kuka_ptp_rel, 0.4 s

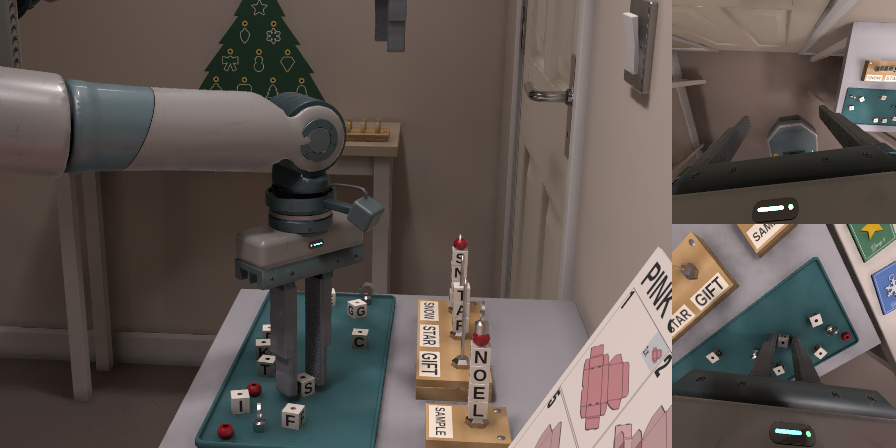R joints 64 74 -73 99 -98 83 -101, 529 -537 23, 0 0 -100, -81 -58 0, 28. L joints 109 7 -94 63 107 -97 57, 691 -4 314, 0 0 -100, 0 -100 0, 128. Torso joints 652. Camera 485 -1440 468, 8 95 -29, 100 -9 0

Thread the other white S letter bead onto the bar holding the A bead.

R: PTP_REL {A1 -0.04, A2 -0.06, A3 0.00, A4 -0.12, A5 0.08, A6 0.00, A7 -0.09}
R: GRIP(0.0)
